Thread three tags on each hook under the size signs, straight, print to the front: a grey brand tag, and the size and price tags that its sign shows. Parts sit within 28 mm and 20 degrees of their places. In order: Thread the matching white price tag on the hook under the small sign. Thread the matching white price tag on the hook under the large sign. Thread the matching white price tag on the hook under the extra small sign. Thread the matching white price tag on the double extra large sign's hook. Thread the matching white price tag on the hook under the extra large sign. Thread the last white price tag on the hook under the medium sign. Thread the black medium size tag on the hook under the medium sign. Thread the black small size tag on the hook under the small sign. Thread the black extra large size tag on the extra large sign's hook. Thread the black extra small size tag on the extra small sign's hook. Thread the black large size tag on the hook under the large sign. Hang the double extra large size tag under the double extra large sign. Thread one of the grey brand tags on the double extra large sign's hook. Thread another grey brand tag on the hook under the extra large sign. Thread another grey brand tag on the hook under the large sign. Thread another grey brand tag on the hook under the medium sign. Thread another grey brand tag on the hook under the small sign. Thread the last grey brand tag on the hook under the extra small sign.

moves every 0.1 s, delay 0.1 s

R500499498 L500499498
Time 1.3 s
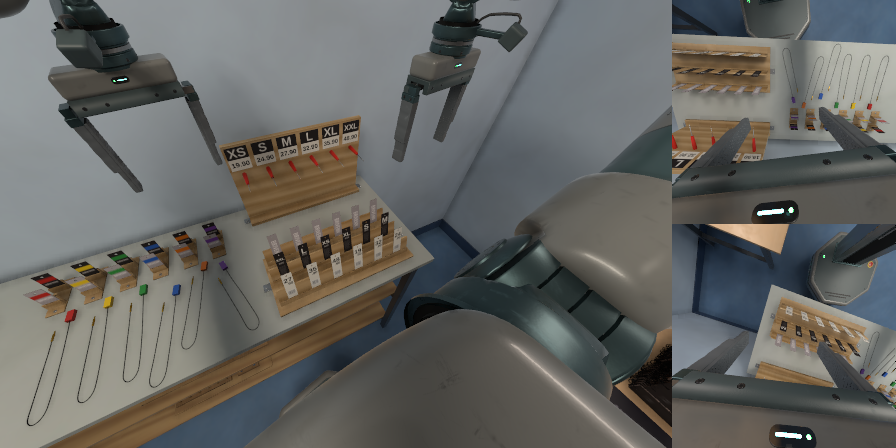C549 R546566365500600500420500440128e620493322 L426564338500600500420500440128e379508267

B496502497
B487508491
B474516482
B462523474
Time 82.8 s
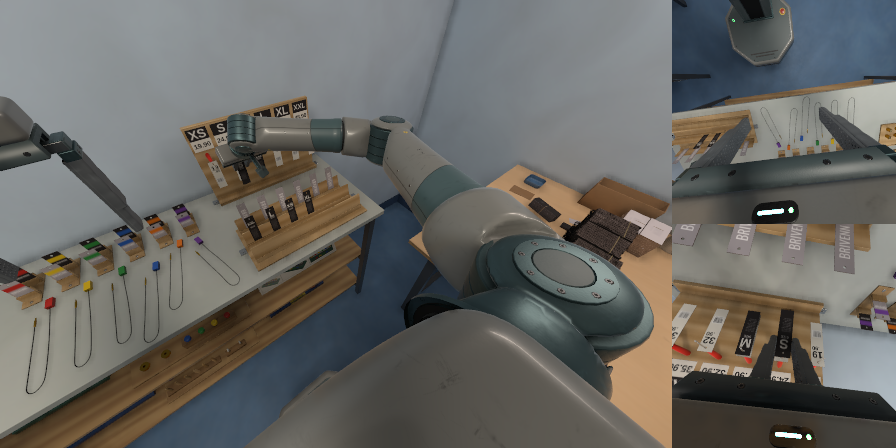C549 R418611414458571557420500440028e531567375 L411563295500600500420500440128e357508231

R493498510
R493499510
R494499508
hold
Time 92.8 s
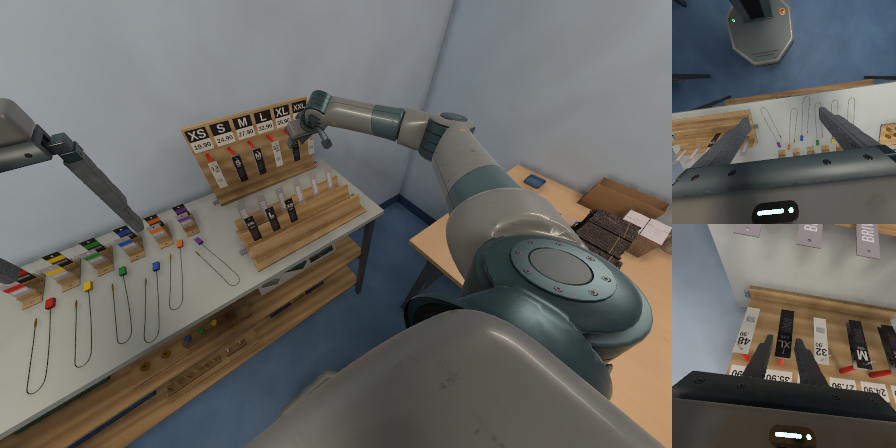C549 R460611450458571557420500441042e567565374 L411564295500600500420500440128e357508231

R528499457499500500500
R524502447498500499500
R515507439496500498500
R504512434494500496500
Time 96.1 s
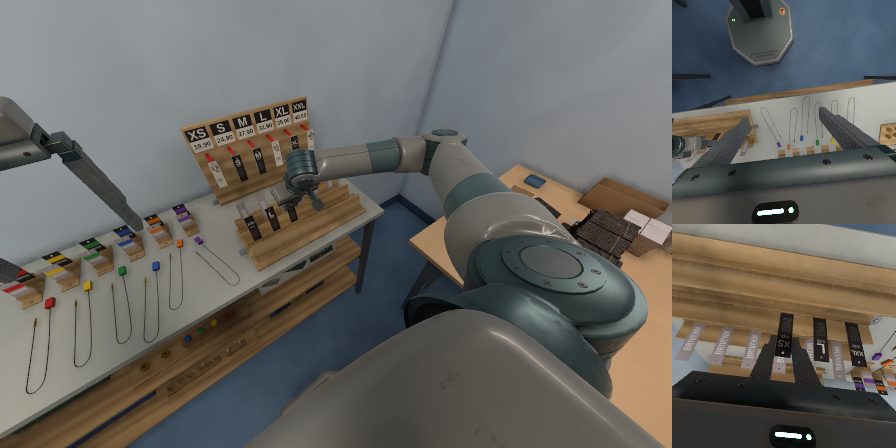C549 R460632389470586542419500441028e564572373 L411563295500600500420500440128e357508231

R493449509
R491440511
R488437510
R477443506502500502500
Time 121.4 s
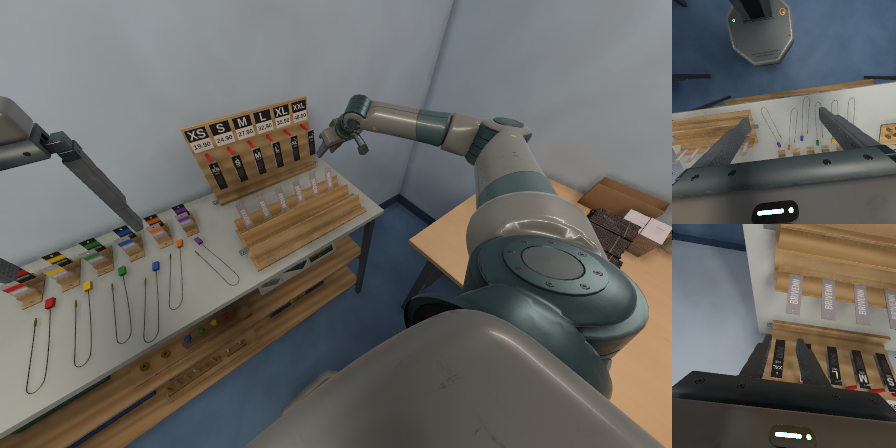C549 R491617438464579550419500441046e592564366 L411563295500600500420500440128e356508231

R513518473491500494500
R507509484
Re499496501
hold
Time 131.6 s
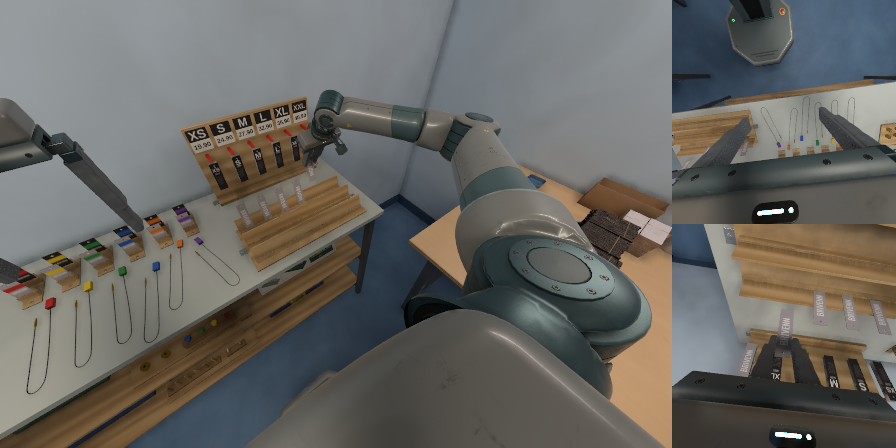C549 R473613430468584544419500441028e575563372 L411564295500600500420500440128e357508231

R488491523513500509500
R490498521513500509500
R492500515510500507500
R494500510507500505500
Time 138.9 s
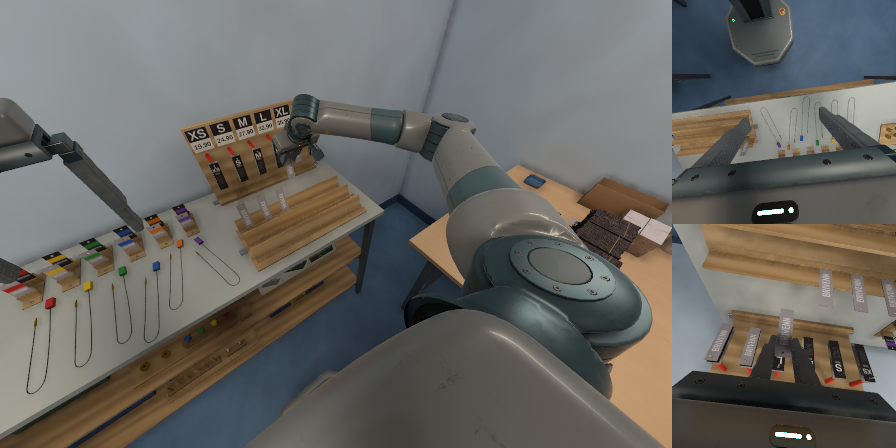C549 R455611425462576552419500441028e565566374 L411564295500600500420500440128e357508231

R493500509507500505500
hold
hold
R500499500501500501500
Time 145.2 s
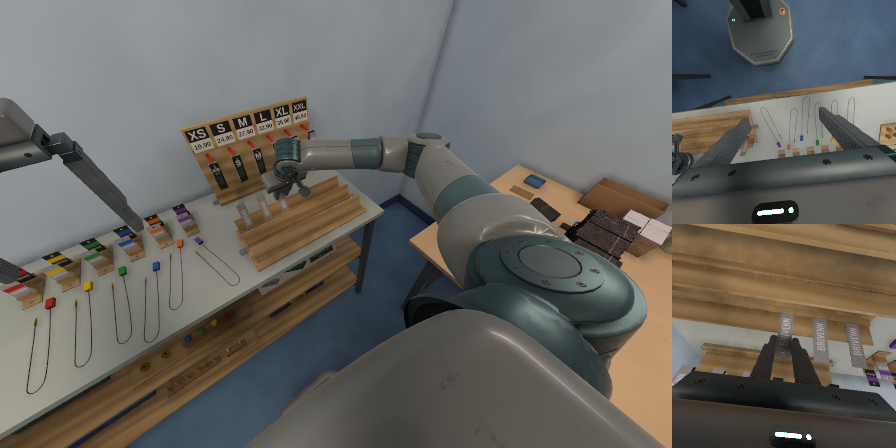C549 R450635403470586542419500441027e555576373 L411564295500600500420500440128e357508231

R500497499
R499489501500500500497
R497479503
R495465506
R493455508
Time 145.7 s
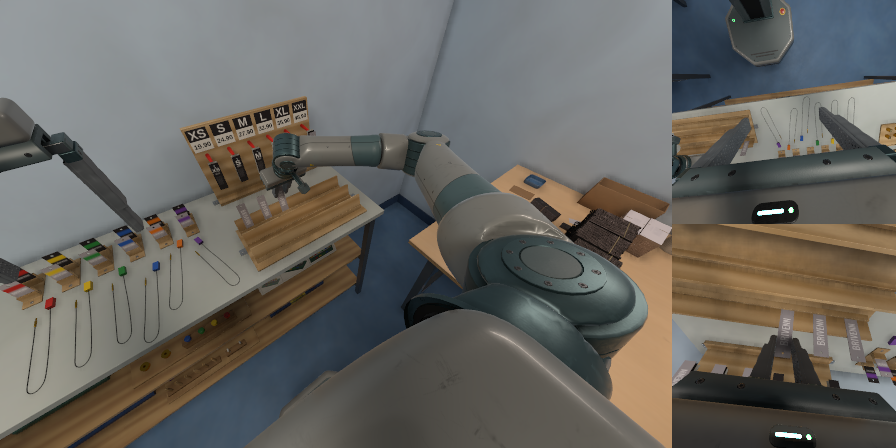C549 R449629404469586542419500441028e554573374 L411564295500600500420500440128e357508231

R491448511501500501500
R489447515503500502500
R486460518507500505500
R484477520511500508500
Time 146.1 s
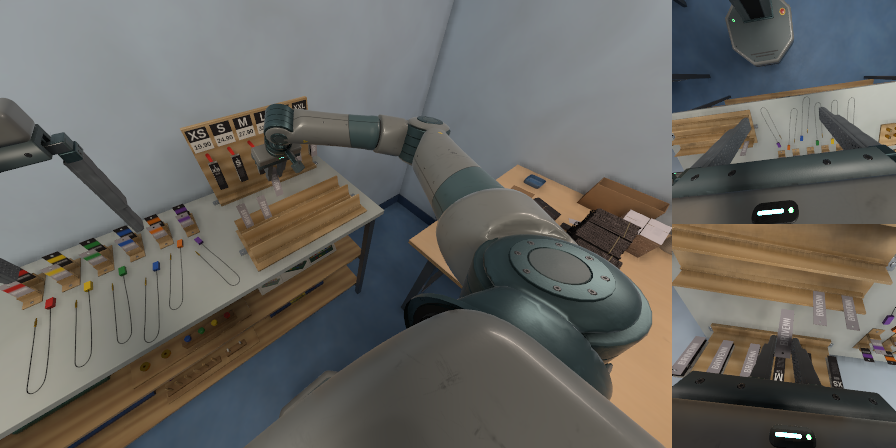C549 R446614408468585543419500441028e552567375 L411564295500600500420500440128e357508231

R483491520513500509500
R485498518513500509500
R489500513510500507500
R492500508507500505500
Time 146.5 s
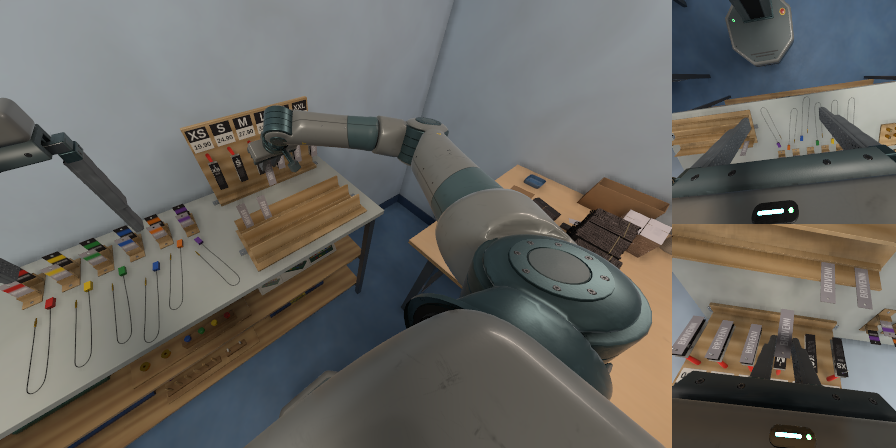C549 R440611415460574555419500441028e551569375 L411564295500600500420500440128e357508231

R496500504
hold
hold
hold
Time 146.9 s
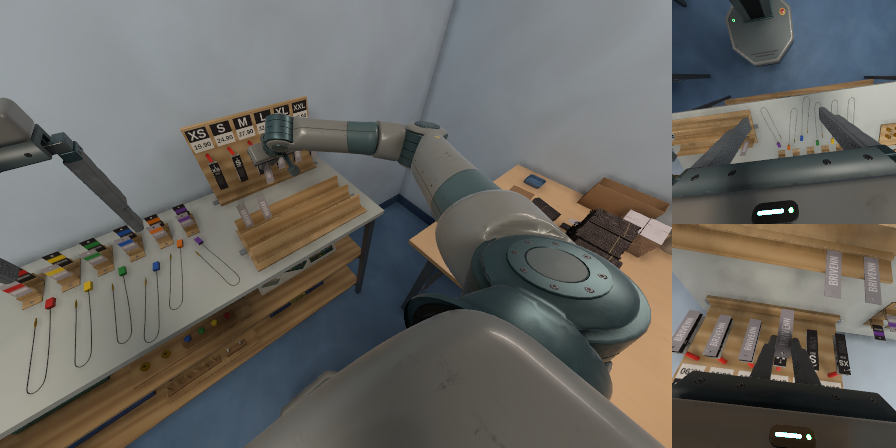C549 R439611417458571557419500441028e552570375 L411564295500600500420500440128e357508231

R497498504
R493497510
R489497514
R488498516
R489498514
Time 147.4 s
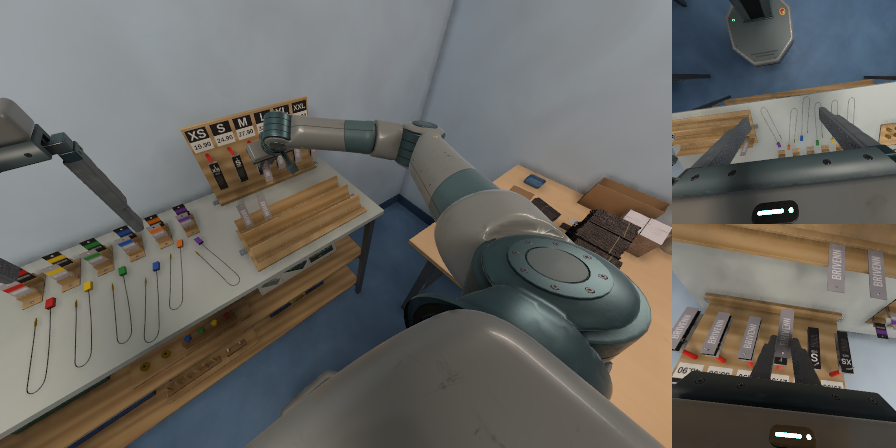C549 R436611420459571557419500441028e548569375 L411564295500600500420500440128e357508231

R491498512
R494498508
R496499505
R498499503
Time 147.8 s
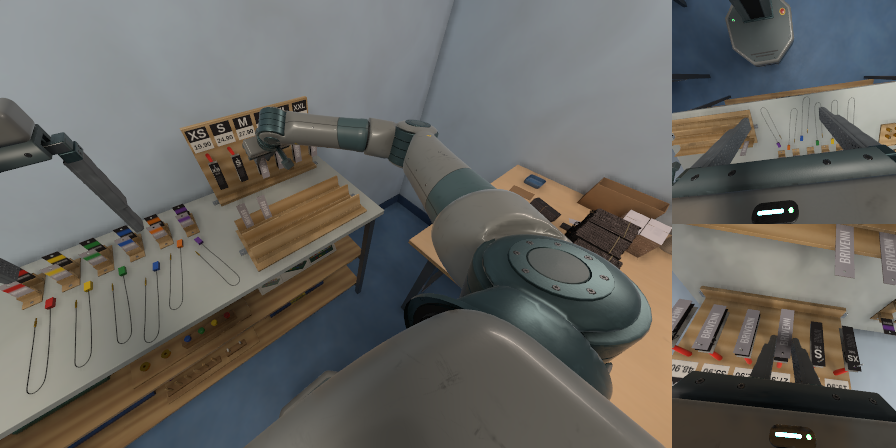C549 R433611424459571557419500441028e545569375 L411564295500600500420500440128e357508231

hold
hold
hold
R499499501
R497499503
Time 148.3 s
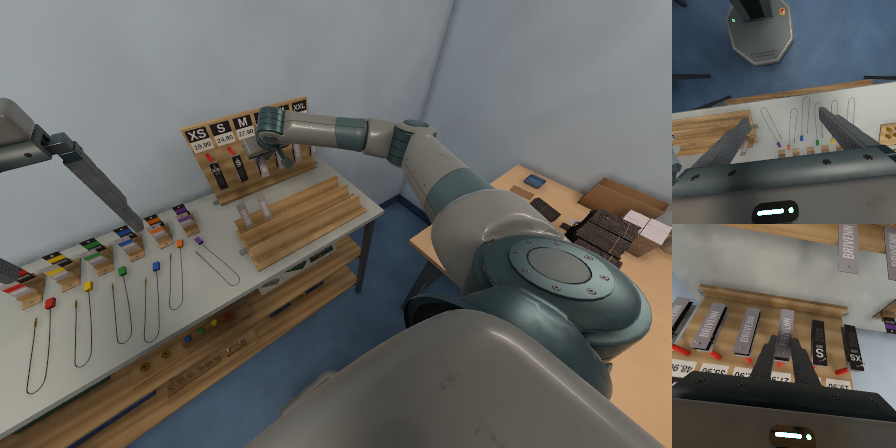C549 R433611425458571557419500441028e545569375 L411564295500600500420500440128e357508231

R496499504
R496499505
R497499503
R499499502500500500513
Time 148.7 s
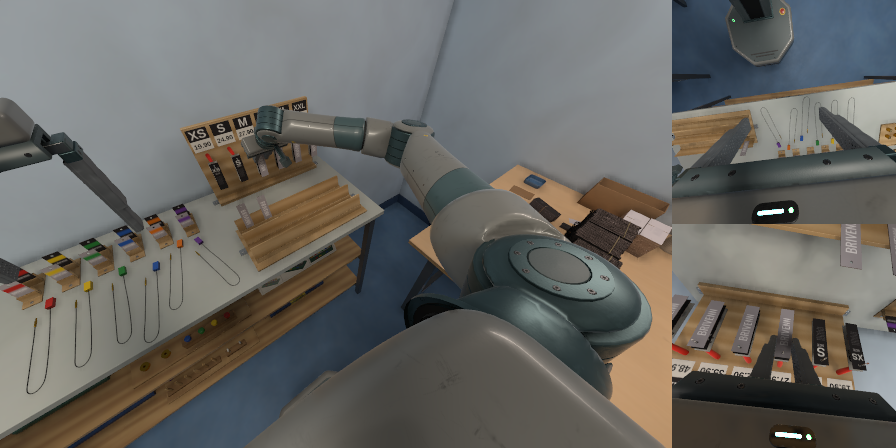C549 R431611426458571557419500441028e544569375 L411564295500600500420500440128e357508231

hold
R500499500
hold
R501499497
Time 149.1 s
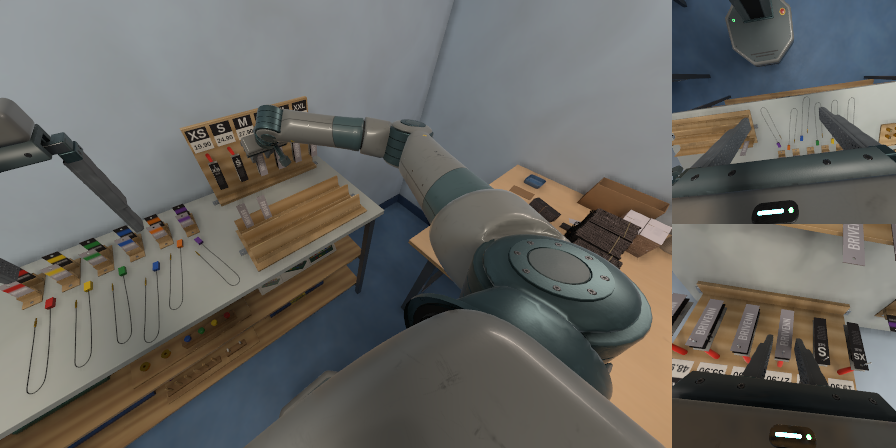C549 R431611427458571557419500441041e543569375 L411564295500600500420500440128e357508231

R506499491
R513499482501500500504
R521499471500500500500
R525500461
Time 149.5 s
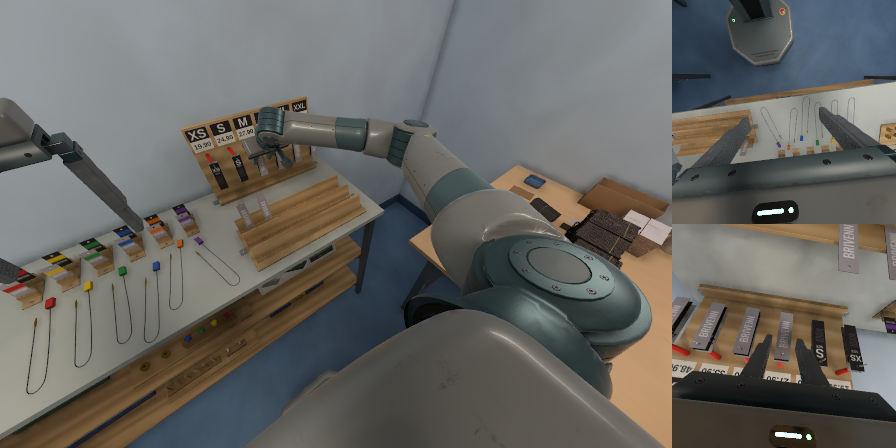C549 R433611424459571557419500441045e545569375 L411564295500600500420500440128e357508231

R522507452496500498500
R515514445493500495500
R506521442490500493500
R500525443489499492500
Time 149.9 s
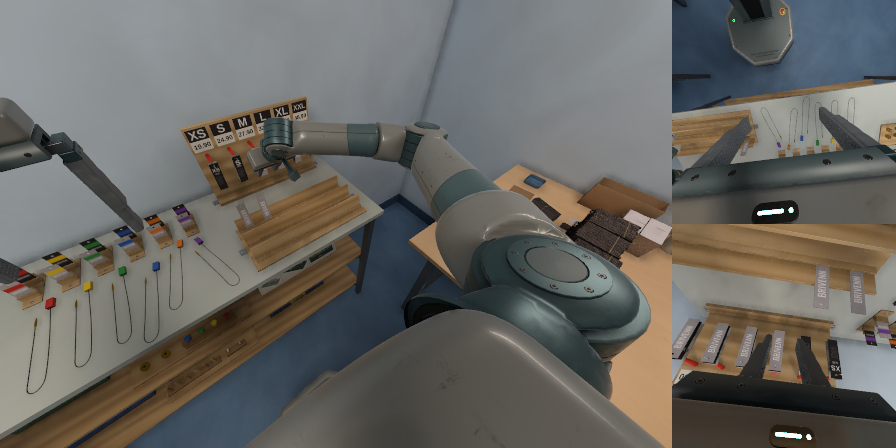C549 R440615406461576553419500441045e551571375 L411563295500600500420500440128e357508231

R497524448489499492500
R498521455490500493500
R498515466493500494500
R499510476495500496500
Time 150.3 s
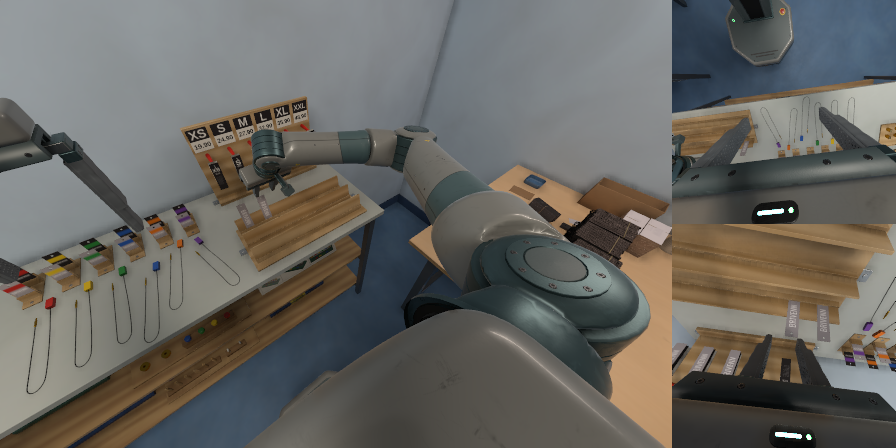C549 R440623391468584544420500441045e545573375 L411564295500600500420500440128e357508231

R500505486
hold
hold
hold
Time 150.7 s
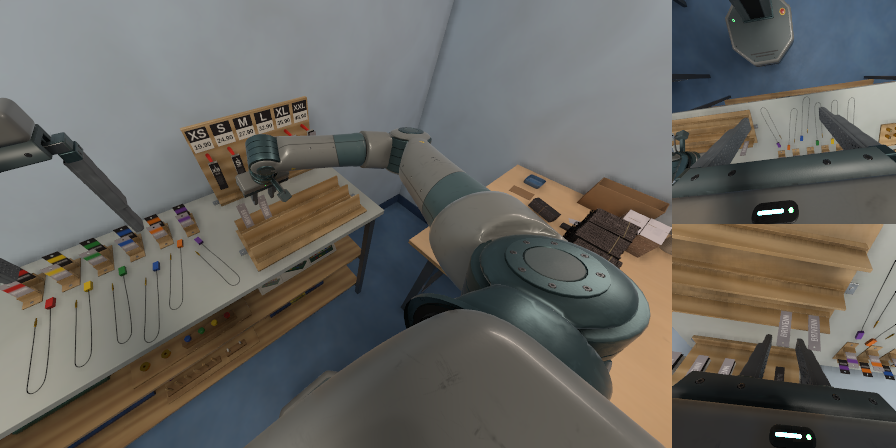C549 R439624387469585542420500440045e544573375 L411564295500600500420500440128e357508231

hold
R497507504500500500497
R494516508500500500495
R492523511
R492524511
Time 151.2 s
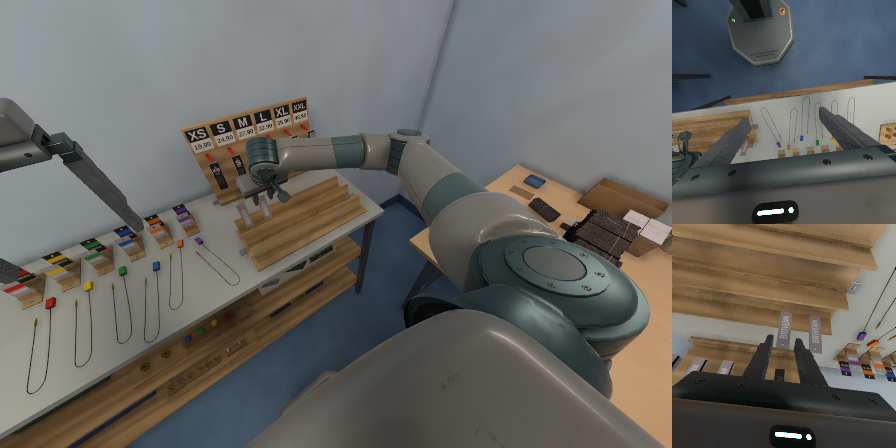C549 R438628389469586542420500440040e543574374 L411564295500600500420500440128e357508231

R493519509500500500500
R495513506
R497506503
R499502501
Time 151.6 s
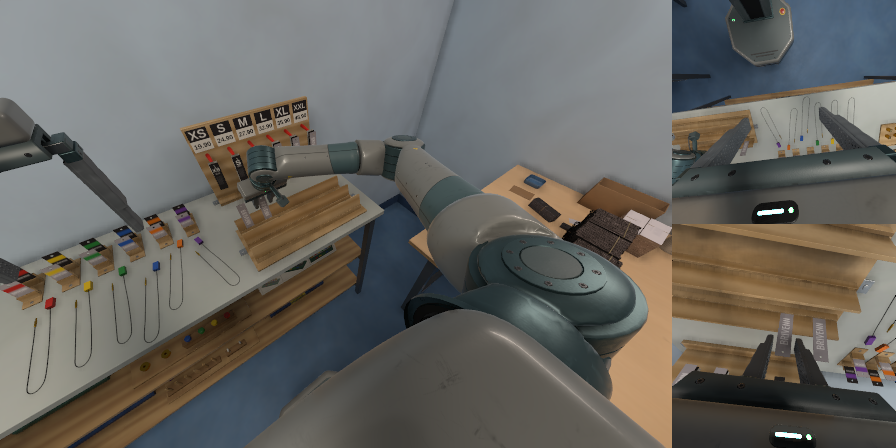C549 R436634392469586541420500440040e541578373 L411564295500600500420500440128e357508231

hold
R501499499500500500485
R501499499
hold
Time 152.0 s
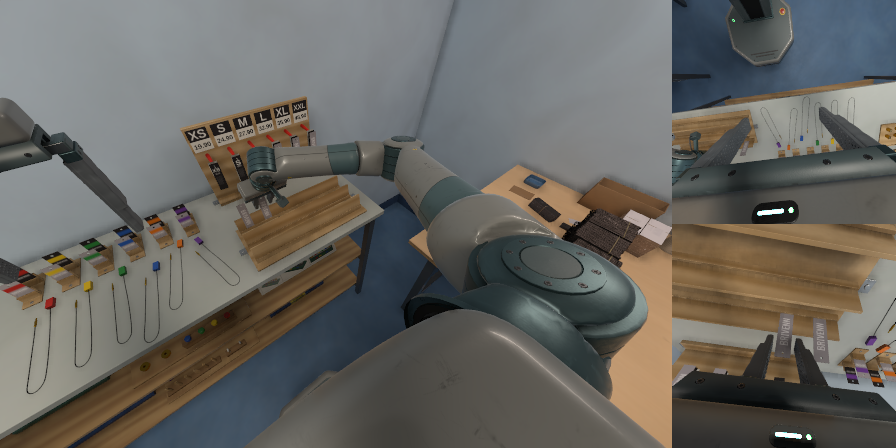C549 R436634392469586541420500440027e541578373 L411564295500600500420500440128e357508231

hold
R500497500
R499489501
R497479503
R495465506
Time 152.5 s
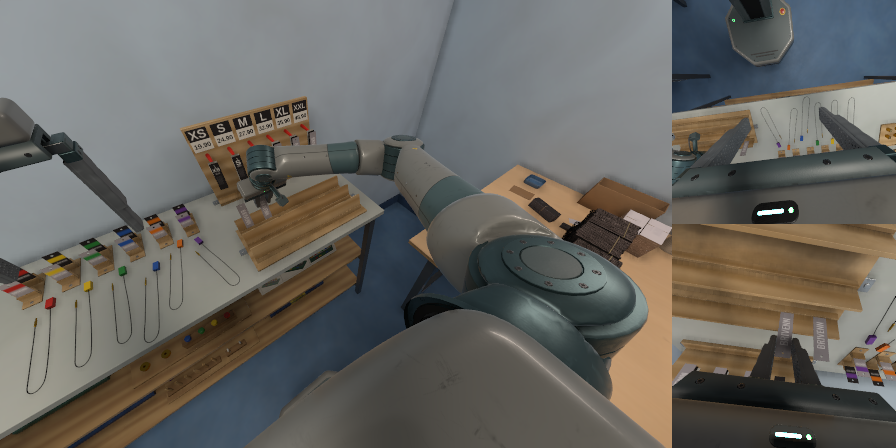C549 R435632393469586541420500440028e540576374 L411564295500600500420500440128e357508231

R494455508
R491447511502500501500
R488447514503500502500
R484461517507500505500
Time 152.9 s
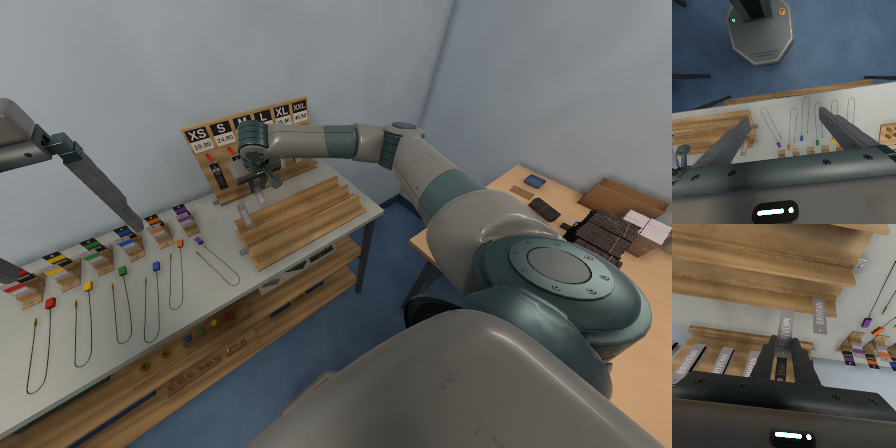C549 R432616397469585543420500440028e538568375 L411564295500600500420500440128e357508231

R481477519511500508500
R481492518513500509500
R483498516512500509500
R487500512510500507500
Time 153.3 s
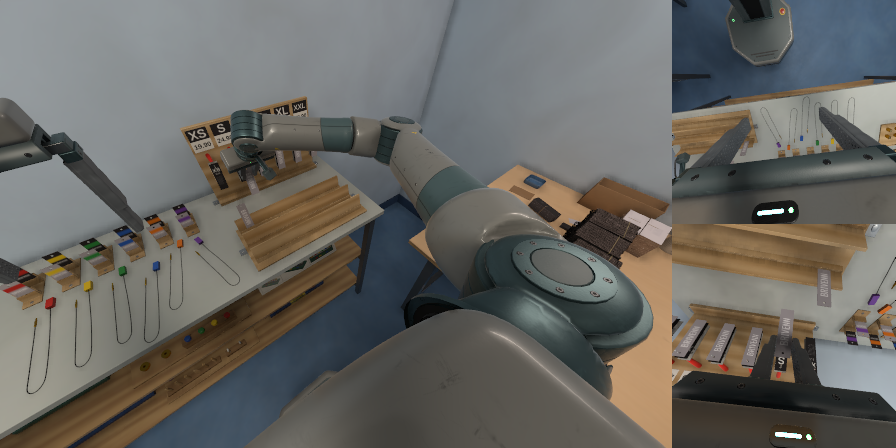C549 R426611403462576552420500441028e536568375 L411564295500600500420500440128e357508231

R492500508507500505500
R496500504504500503500
R498499501502500502500
hold
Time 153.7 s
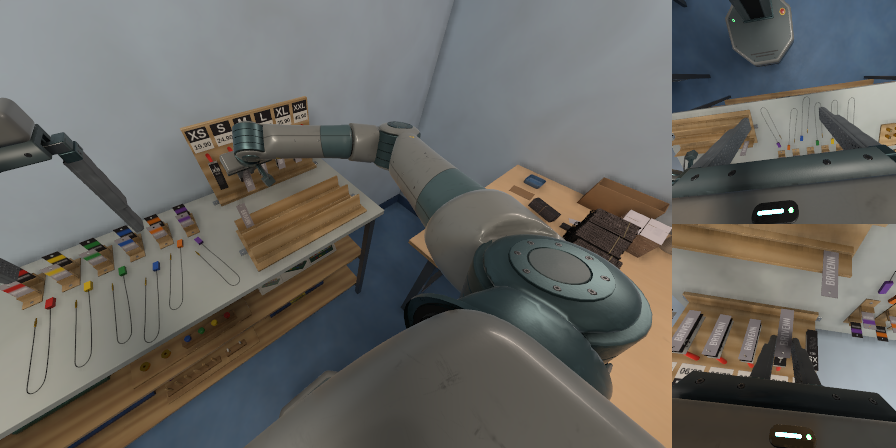C549 R424611405458571557420500441028e536570375 L411564295500600500420500440128e357508231

hold
hold
R497498505
R493497510
R490497515
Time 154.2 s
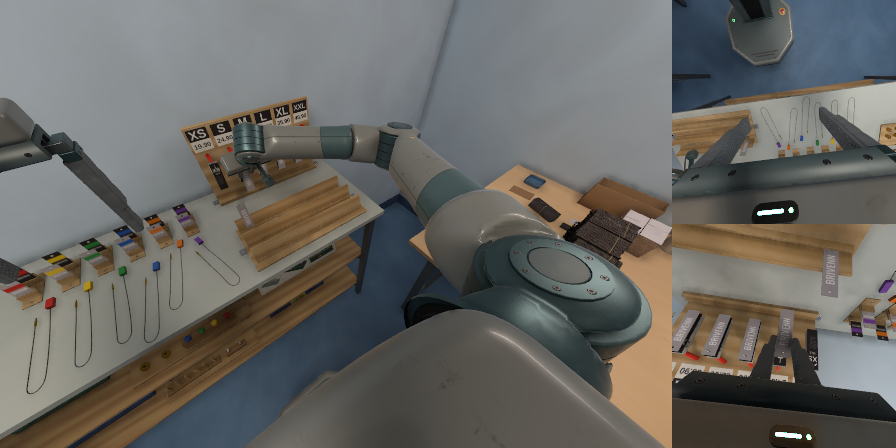C549 R423611406458571557419500441028e535570375 L411564295500600500420500440128e357508231

R489498516
R489498514
R491499511
R494498508
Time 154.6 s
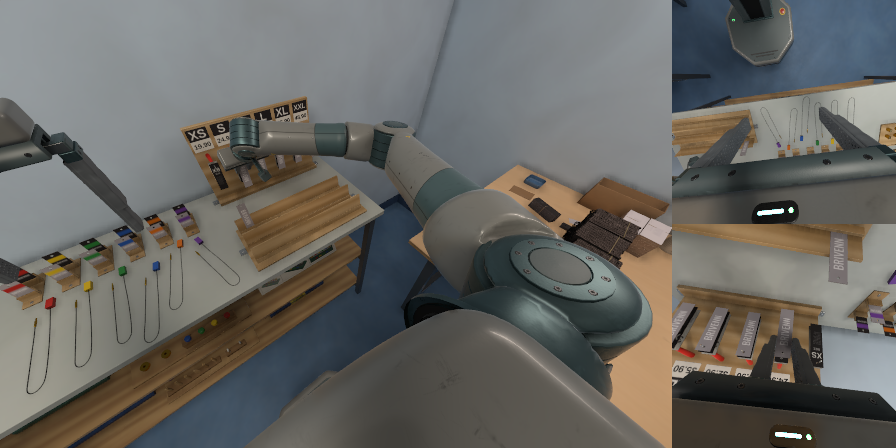C549 R419611411458571557420500441028e532569374 L411564295500600500420500440128e357508231

R496499506
hold
hold
hold
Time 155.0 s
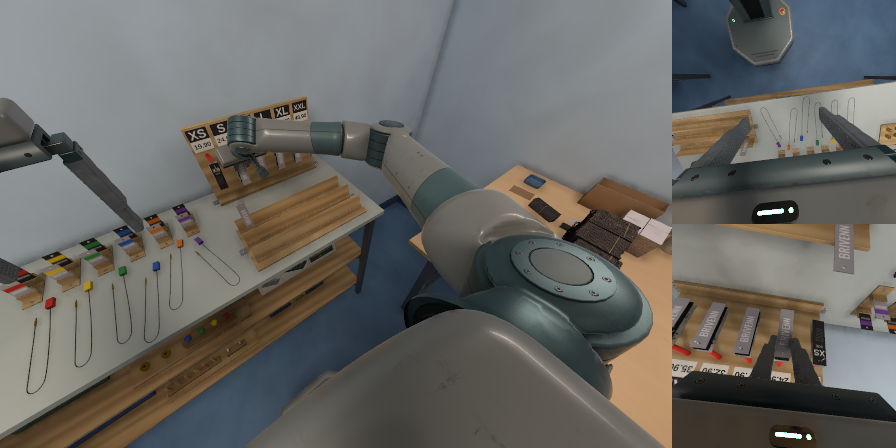C549 R418611414458571557419500441028e531569374 L411564295500600500420500440128e357508231

hold
R499499500
R498499502
R497499504
R497499504
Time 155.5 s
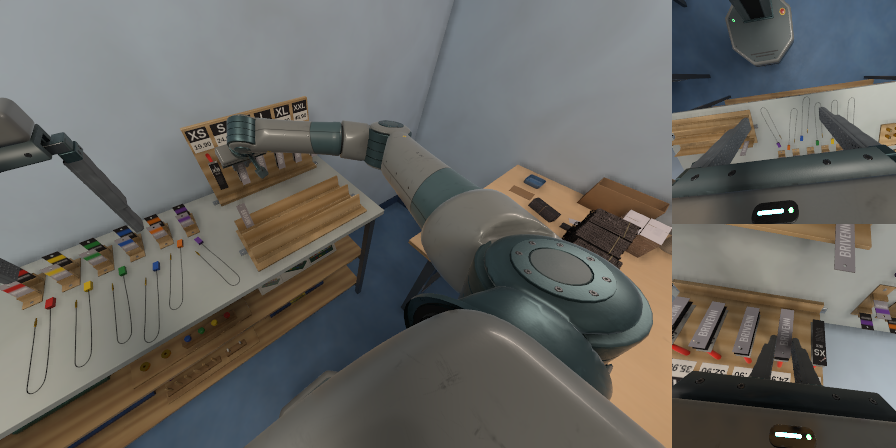C549 R417611414458571557419500441028e530569374 L411564295500600500420500440128e357508231

R498499503
R499499502500500500512
hold
R500499500
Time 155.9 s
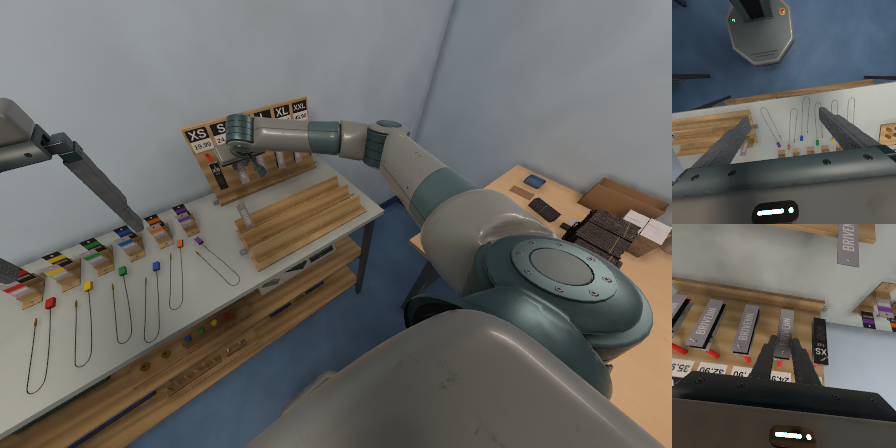C549 R416611416458571557420500441040e529569374 L411564295500600500420500440128e357508231

hold
R502499498
R507499491
R513499483500500500505
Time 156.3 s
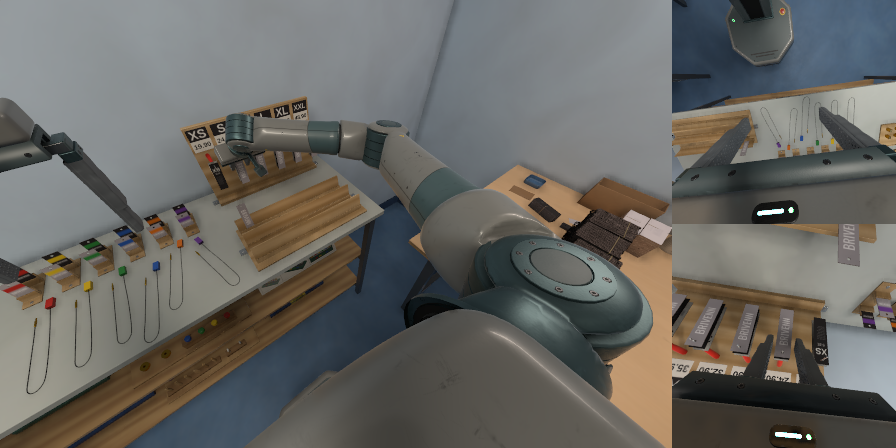C549 R417611415458571557420500441040e530569374 L411564295500600500420500440128e357508231

R520499472
R524501462
R522507453497500497500
R516514447493500495500
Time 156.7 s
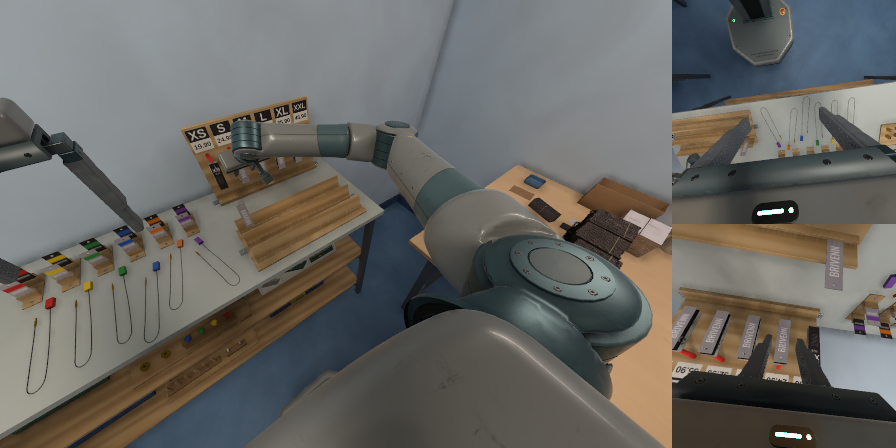C549 R423612404458571556420500440045e536570375 L411564295500600500420500440128e357508231

R508521444490500493500
R503525444488500492500
R500524449489500492500
R499521457491500493500
